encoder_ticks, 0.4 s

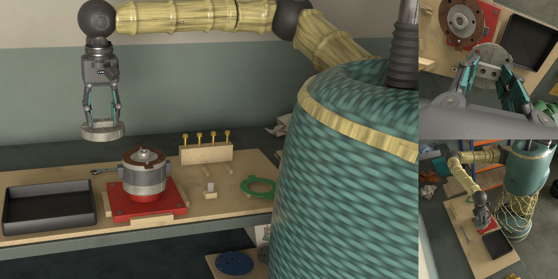R joints 107 24 84 94 106 89 -84, 745 40 215, -1 1 -100, 45 89 0, 46. Torso joints 552. Base. Camera -247 658 642, 66 -65 -38, -69 -72 3
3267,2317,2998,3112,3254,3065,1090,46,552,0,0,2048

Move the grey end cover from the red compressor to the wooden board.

3231,2223,2984,2924,3230,3057,995,36,551,0,0,2048
